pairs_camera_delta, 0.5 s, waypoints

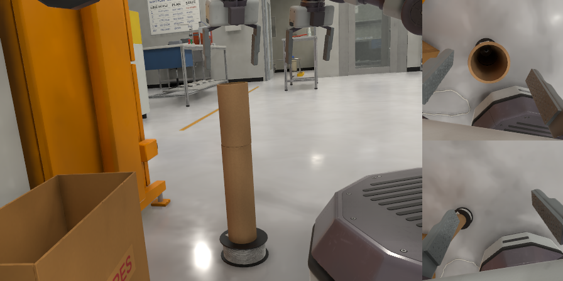R 274 -236 1045, 3 89 45, 98 -12 18, 104. L 48 -188 872, 2 87 49, 97 -13 19, 104. Camera 513, -8 -97 -21

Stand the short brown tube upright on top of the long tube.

R: position x=+0 y=+0 z=+0 | L: position x=-2 y=-17 z=-6 rotation rx=-2.6 ry=+2.8 rz=+0.1
